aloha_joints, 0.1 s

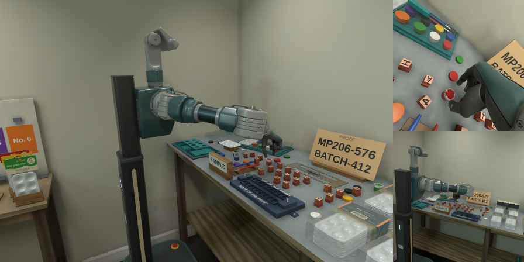R joints 78 64 -91 113 51 -57 55, 547 -218 57, -1 -1 -100, 100 9 -1, 23, tips 15 20 124, 15 74 125, 6 43 74, -10 40 66, -21 39 59. Torso joints 640. Base. Camera -270 -1091 488, 42 87 -25, 90 -44 -4
[1.366, 1.121, -1.590, 1.964, 0.887, -1.002, 0.961, 0.24, 0.015, 0.020, 0.124, 0.015, 0.074, 0.125, 0.006, 0.043, 0.074, -0.010, 0.040, 0.066, -0.021, 0.039, 0.059, 0.640, 0.000, 0.000, 0.000]

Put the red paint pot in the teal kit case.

[1.311, 1.108, -1.601, 1.941, 0.823, -0.958, 0.992, 0.25, 0.015, 0.020, 0.124, 0.015, 0.074, 0.125, 0.006, 0.043, 0.074, -0.010, 0.040, 0.066, -0.021, 0.039, 0.059, 0.641, 0.000, 0.000, 0.000]
